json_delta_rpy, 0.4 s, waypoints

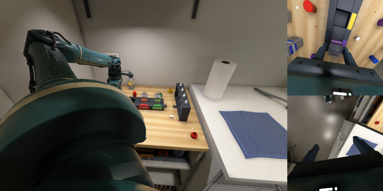R 401 -111 1240, 0 0 -100, 0 100 0, 110. L 239 673 953, 0 1 -100, -56 -83 -1, 51. Base. Head 60 38. Camera 73 75 1416, 40 68 -61, 87 -50 0

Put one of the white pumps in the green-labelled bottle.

{"right": {"position": {"x": 0.2, "y": 0.0, "z": -0.2}}, "left": {"position": {"x": 1.0, "y": -1.7, "z": 51.9}}, "base": {"forward": -0.1, "left": 0.0, "turn_left": 0.0}}
